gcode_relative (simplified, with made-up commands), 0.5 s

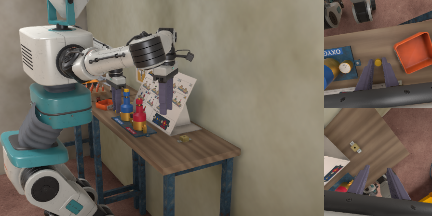R 341 -292 164, 0 0 -100, -78 -63 0, 48. L 356 192 16, 1 0 -100, 2 100 0, 23. Base. Camera -354 -1477 629, 47 82 -32, 87 -50 0

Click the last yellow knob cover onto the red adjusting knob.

T2 G91 G1 X0.4 Y-1.4 Z24.7 A0.0 B0.0 C0.0 S8.9
